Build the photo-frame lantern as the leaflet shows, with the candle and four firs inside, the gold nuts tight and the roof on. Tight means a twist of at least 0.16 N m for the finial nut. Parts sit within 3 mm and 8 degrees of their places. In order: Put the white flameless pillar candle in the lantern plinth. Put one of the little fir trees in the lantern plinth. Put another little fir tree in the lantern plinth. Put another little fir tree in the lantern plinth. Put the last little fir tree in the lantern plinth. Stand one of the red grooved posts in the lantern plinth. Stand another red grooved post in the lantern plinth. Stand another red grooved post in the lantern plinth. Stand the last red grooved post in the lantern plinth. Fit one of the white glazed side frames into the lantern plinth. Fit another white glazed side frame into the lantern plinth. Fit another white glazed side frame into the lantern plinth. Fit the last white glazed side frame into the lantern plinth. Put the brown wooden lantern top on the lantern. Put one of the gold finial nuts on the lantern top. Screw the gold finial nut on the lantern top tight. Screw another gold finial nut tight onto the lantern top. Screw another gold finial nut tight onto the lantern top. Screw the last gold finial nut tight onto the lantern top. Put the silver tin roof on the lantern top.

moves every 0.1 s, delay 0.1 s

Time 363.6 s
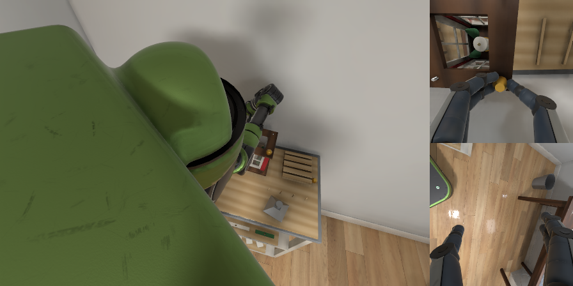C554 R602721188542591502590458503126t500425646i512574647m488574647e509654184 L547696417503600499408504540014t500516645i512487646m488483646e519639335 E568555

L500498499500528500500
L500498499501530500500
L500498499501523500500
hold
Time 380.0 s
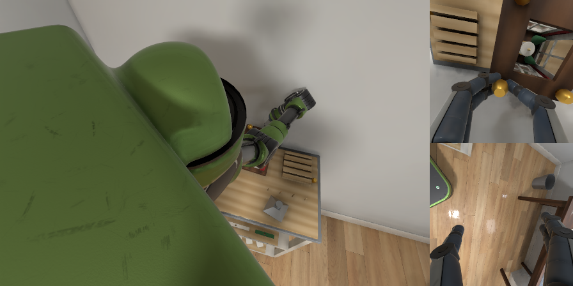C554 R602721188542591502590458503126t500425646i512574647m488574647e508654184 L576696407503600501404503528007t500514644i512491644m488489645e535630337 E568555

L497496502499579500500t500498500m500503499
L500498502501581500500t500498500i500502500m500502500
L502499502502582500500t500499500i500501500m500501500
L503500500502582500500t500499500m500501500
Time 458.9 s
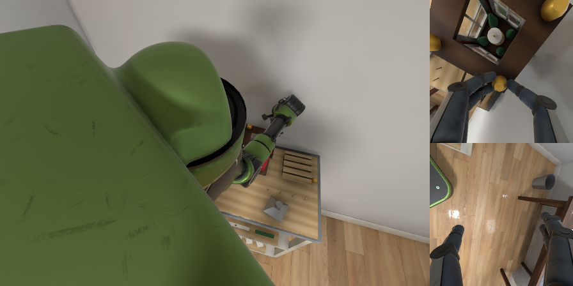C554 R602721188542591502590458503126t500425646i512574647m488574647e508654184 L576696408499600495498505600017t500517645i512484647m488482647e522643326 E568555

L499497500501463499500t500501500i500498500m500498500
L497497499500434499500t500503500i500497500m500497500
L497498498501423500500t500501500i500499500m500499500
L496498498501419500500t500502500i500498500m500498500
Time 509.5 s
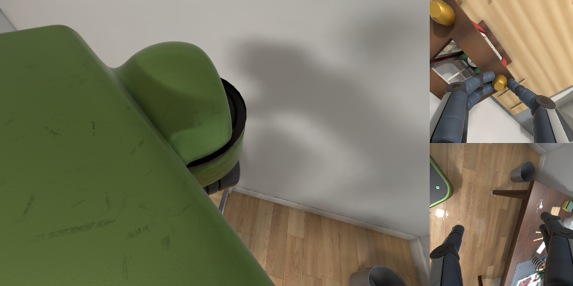C554 R603721188542591502590457503126t500425646i512574647m488574647e510654184 L424696422503600503417505445020t500517646i512480647m488480647e468629349 E568555

L500498496499515500500t500493497i500508498m500506498
L498496496500547500500i500507498m500505498
L498496498500568500500t500493498i500507498
L498496500500577500500i500507498
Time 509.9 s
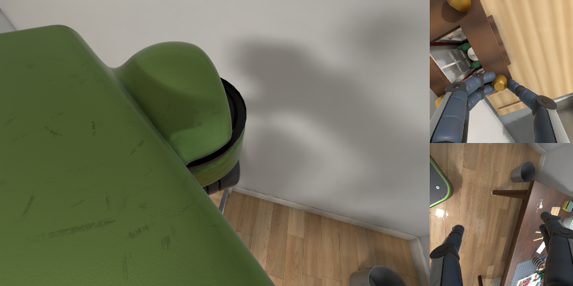C554 R603721187543590502590457503126t500425646i512574647m488574647e510654184 L424696421503600503420504440017t500517645i512481646m488483646e468628350 E568555

L498497501500581501500
L498497501500582501500
L500498501501581502500
L500498501502572502500t500495498i500505499m500503499
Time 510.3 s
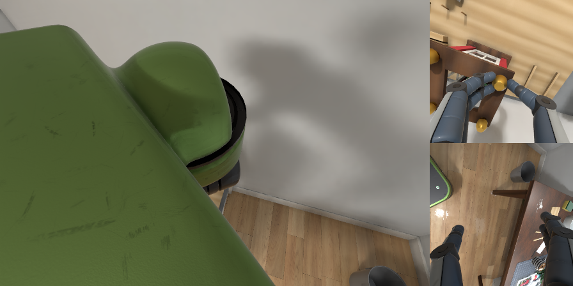C554 R603721187542591502590457503126t500425646i512574647m488574647e510654184 L424696422505600499402505520017t500517645i512482646m488483646e471638339 E568555

L500498500502532501500t500498500i500501500m500501500
L498497499502486501500t500501500i500499500m500499500
L498497498501448500500t500502500i500498500m500498500
L498498497500429500500t500499500i500500499m500501500
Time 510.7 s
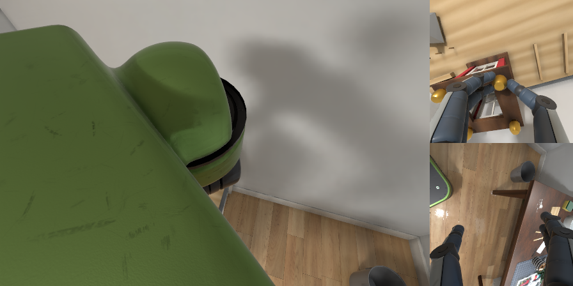C554 R603721188542591502590457503126t500425646i512574647m488574647e510654184 L424696423503600498423504563019t500518645i512482647m488482646e471642334 E568555

L498498496500421501500t500500499i500499500m500500499
L499498496500419501500t500497500i500503500m500499500
L500499497499418502500t500501500i500504500
L502500498499421501500
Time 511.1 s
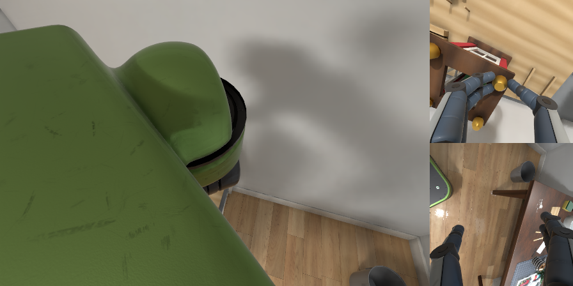C554 R603721188542591502590457503126t500425646i512574647m488574647e509654184 L424696422505600501401505490020t500518645i512481646m488480646e470636342 E568555

L502500498499441501500t500498499i500501499m500501500
L501499498499465501500t500494498i500502499m500503500
Lt500490497i500504499m500505499
Li500505499m500505499
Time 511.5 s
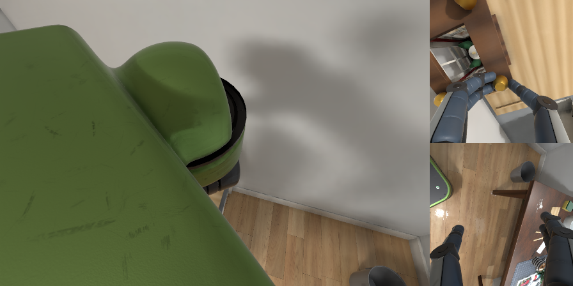C554 R603721187542591502590457503126t500425646i512574647m488574647e510654184 L424696422502600503431504428020t500518645i512482646m488481646e467625353 E568555

Lt500493498
Lt500495498i500504498m500502499
hold
hold
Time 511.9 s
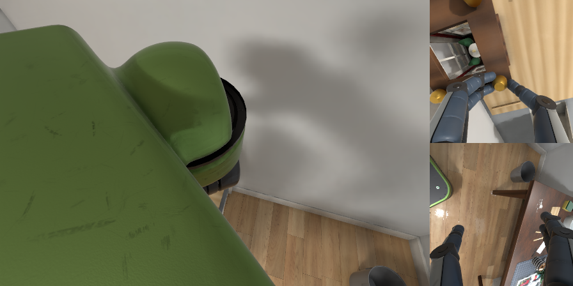C554 R603721187543591502590457503126t500425646i512574647m488574647e510654184 L424696421502600503434503425018t500517645i512482646m488482646e466624354 E568555

L499497498500524500500i500504499
L498496497500548500500
L497496498500569500500
L497496499500578500500
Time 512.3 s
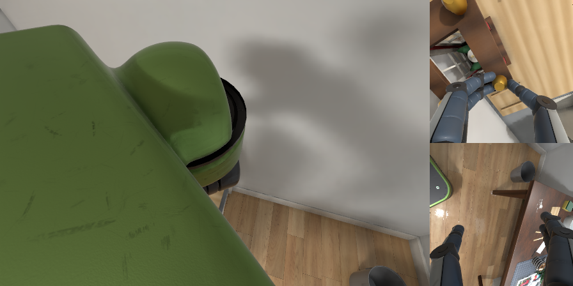C554 R603721187543590502590457503126t500425646i512574647m488574647e510654184 L424696421503600502416504446018t500517645i512482646m488482646e468627351 E568555

L498497501500581501500
L498498502501582501500t500494498i500506498m500504499
L500499502501581501500t500493498
L501499501502574501500t500494498
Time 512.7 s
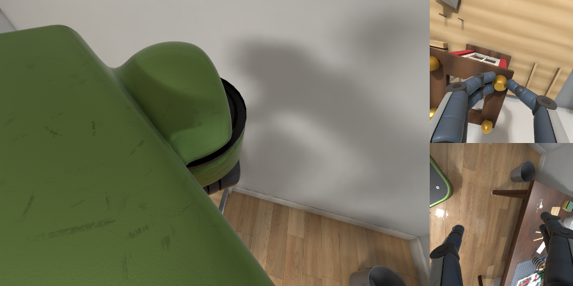C554 R603721187542591502590457503126t500425646i512574647m488574647e510654184 L424696422505600498405505529017t500517645i512482646m488482646e471638339 E568555

L500499501502536501500t500498500i500502500m500501500
L499498500502490501500t500501500i500499500m500499500
L498498498501450500500t500502500i500498500m500498500
L499498497501429500500t500500499i500501500m500501500
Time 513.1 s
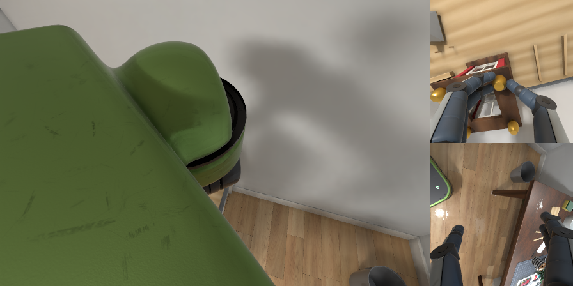C554 R603721188543590502590457503126t500425646i512574647m488574647e510654185 L424695423503600498420504560019t500517645i512481647m488480646e471642334 E568555

L498499496500421501500t500501500i500499500m500499500
L499499496500419501500t500502501i500502500m500501501
L500499496499418501500i500499500m500504501
L502500497499419501500
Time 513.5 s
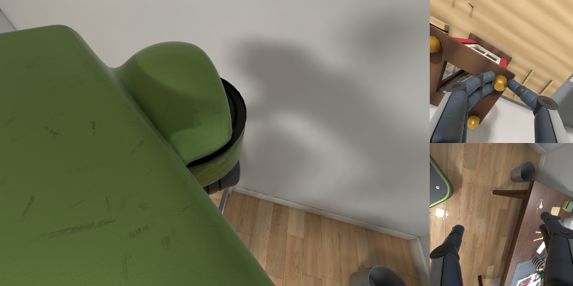C554 R603721188542591502590457503126t500425646i512574647m488574647e509654184 L424696422505600502402505481022t500519645i512481647m488480647e470636342 E568555

L502499498498438501500i500500499m500506500
L501499498498464501500t500497499i500502499m500502499
L499498497499504500500t500493498i500505499m500504498
L498497496500538500500i500505499
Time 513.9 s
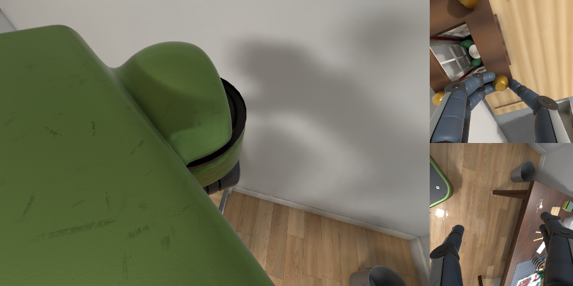C554 R603721187543590502590457503126t500425646i512574647m488574647e510654184 L424696422502600503432503427020t500520645i512481646m488483647e467625353 E568555

L497496497500563500500
L497496498500575500500i500506499
L497497500500580501500t500495498m500505498
L498498501500582501500t500494498i500507498m500507498
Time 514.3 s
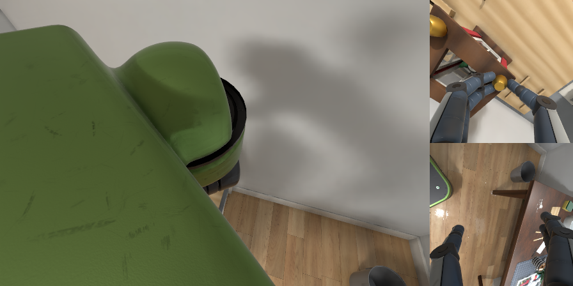C554 R603721187542591502590458503126t500425646i512574647m488574647e510654184 L424696422505600501402505481018t500517645i512482647m488483647e469633345 E568555

L499498501501582501500i500507497m500507497
L500499501502579501500i500506498m500506498
L500498501502546502500t500497499i500503499m500503499
L498498500502499502500t500501500i500499500m500499500
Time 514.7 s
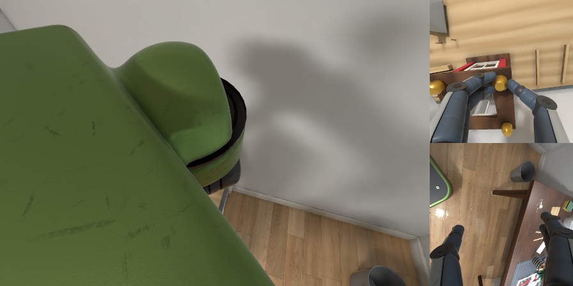C554 R603721187542591502590457503126t500425646i512574647m488574647e510654184 L424696422504600496422505562017t500518645i512483646m488484646e471641335 E568555

L497497499501457501500t500502500i500498500m500498500
L498498498501433500500t500501500i500499500m500499500
L498498497501423500500t500501500i500498500m500499500
L499498496500419501500i500500501
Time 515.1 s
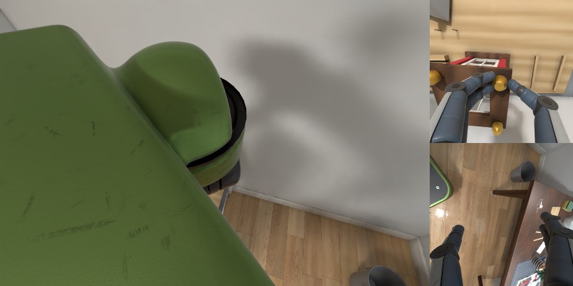C554 R603721188542591502590457503126t500425646i512574647m488574647e509654185 L424696422505600499404505529021t500519645i512481646m488480647e471640337 E568555

L500498496500418501500t500496500
L501499497499418501500i500501500m500501500
L502500497498433501500i500500499
L502499498498458501500t500499499i500504499m500503499
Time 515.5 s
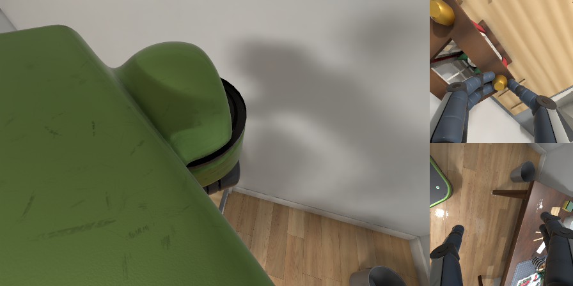C554 R603721187542591502590457503126t500425646i512574647m488574647e510654184 L424696422503600504417505445020t500517645i512481647m488481647e469631347 E568555

L501498497498495501500t500496498i500506498m500505498
L499497497500532500500t500493497i500508498m500507498
L497496497500559500500t500492497
L497496499500574500500t500494498i500506499m500504499
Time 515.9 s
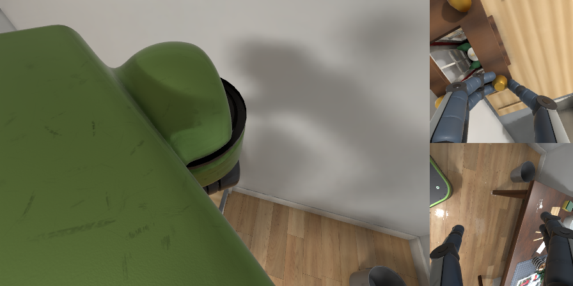C554 R603721187543590502590457503126t500425646i512574647m488574647e510654184 L424696421503600503420504440018t500517645i512482646m488483646e467626351 E568555

L497497500500580501500t500493498
L498497502500582501500i500506498m500505498
L499498501501582501500
L501499501501581501500
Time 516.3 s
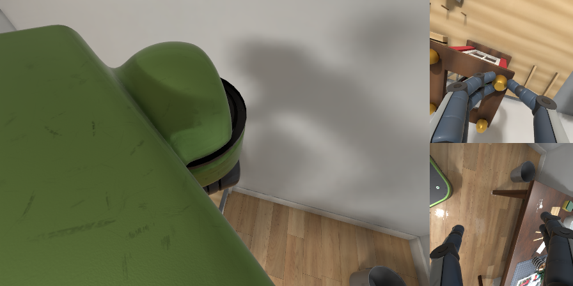C554 R603721187542591502590458503126t500425646i512574647m488574647e510654184 L424696422505600498402505520017t500517645i512482647m488483646e471637340 E568555

L500498500502554501500t500496499i500503499m500503499
L499498500502509501500t500499500i500499500m500499500
L498497499502464501500t500501500i500498500m500498500
L498497497501436500500t500503500i500497500m500497500
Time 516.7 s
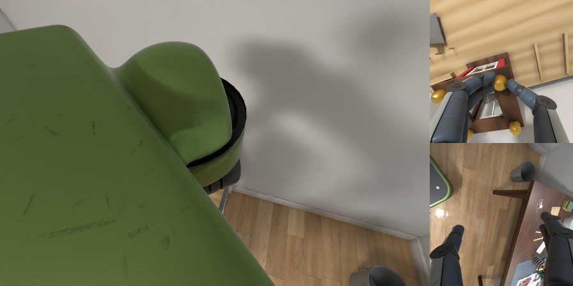C554 R603721188542591502590457503126t500425646i512574647m488574647e510654184 L424696423503600497423504564019t500518645i512481647m488482646e471642334 E568555

L498498496500424501500t500501500i500499500m500499500
L498498496500420501500t500502500i500498500m500499500
L500499496499418501500t500496500i500505500m500505500
L501500498499418501500
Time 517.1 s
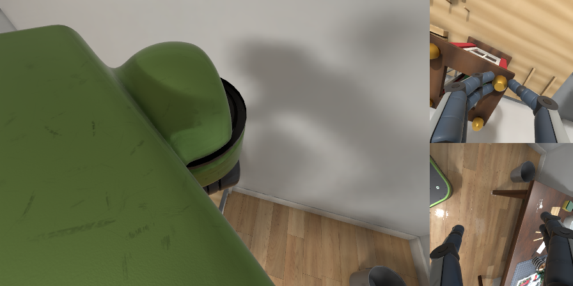C554 R603721188542591502590457503126t500425646i512574647m488574647e509654184 L424696422505600501401505490023t500520645i512479647m488480646e471637341 E568555

L502500498499429501500m500501500
L501499498499453501500t500499499i500502499m500501499
Lt500495498i500503498m500502499
Lt500492497i500505498m500506498
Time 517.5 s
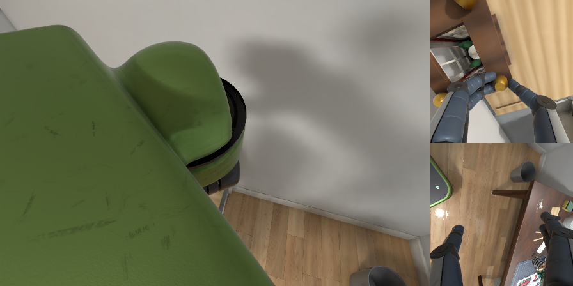C554 R603721187543590502590457503126t500425646i512574647m488574647e510654184 L424696422502600504431504428019t500518646i512482647m488482646e467626352 E568555

Lt500491497i500506498
Lt500493497
Lt500495498i500505499m500504499
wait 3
L501498499
hold
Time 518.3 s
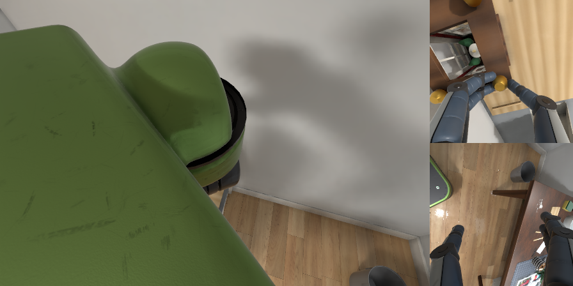C554 R603721187543591502590457503126t500425646i512574647m488574647e510654184 L424696421502600503434504425018t500517645i512483647m488482646e466624353 E568555

hold
L499496498500524500500
L498495497500548500500
L497495498500569500500
L497496499500578501500
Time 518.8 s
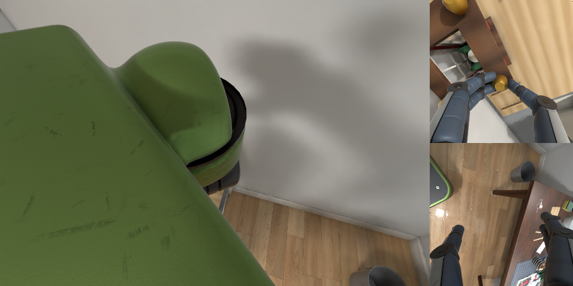C554 R603721187543590502590457503126t500425646i512574647m488574647e510654184 L424696421504600503416505446018t500517645i512483647m488483646e468627350 E568555

L497497501500581501500t500493498i500505498
L498498502501582502500i500506498m500505499
L499499502501581501500t500492497i500507497m500505498
L501499501502574501500t500494498i500506498
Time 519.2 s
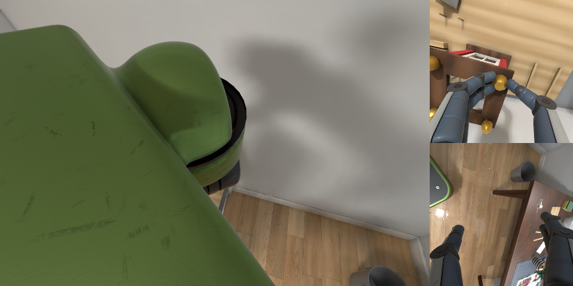C554 R603721187542591502590458503126t500425646i512574647m488574647e510654184 L424696422505600498405505529017t500517645i512482647m488483647e471638339 E568555

L500498500502536501500t500498499i500502499m500502499
L498498500502490501500t500501500i500499500m500499500
L498498498501450501500t500502500i500498500m500498500
L498498497501429500500t500501500i500499500m500499500
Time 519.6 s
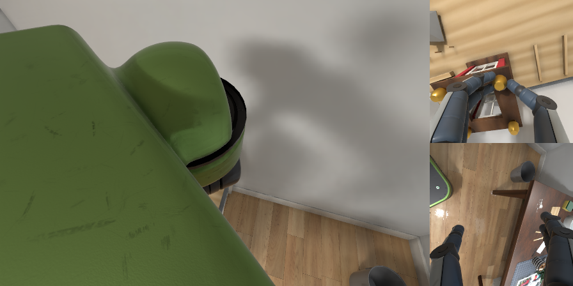C554 R603721188543591502590457503126t500425646i512574647m488574647e510654185 L424696423503600497420504560019t500518645i512481647m488481647e471642334 E568555

L499498496501421501500t500502500i500499500m500499500
L499498496500418501500i500503500m500502500
L500499497499417501500i500506500m500505500
L501500498499419501500
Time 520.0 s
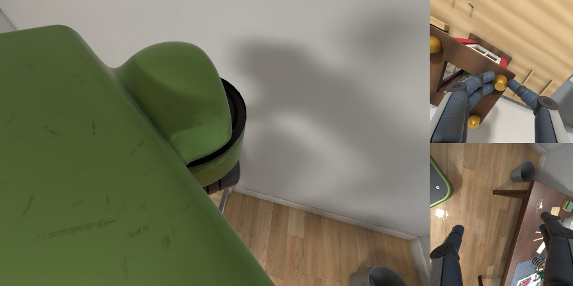C554 R603721188542591502590457503126t500425646i512574647m488574647e509654184 L424696422505600502402505481022t500520645i512481647m488481647e470636342 E568555

L502500498499438501500i500500499m500505500
L501499497498464501500t500498499i500503498m500502499
L499498496499503500500t500494498i500505497m500502498
L497496496499538500500i500505498
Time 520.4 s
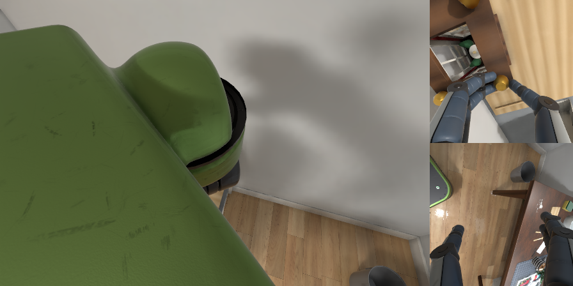C554 R603721187542591502590457503126t500425646i512574647m488574647e510654184 L425696422502600503431504427019t500520645i512483647m488484647e467625353 E568555

L497496497500563500500t500495499m500503499
L497496498500575500500i500507498m500504499
L497497500500580501500t500495499m500505499
L497498502500582501500t500494498i500508498m500506498
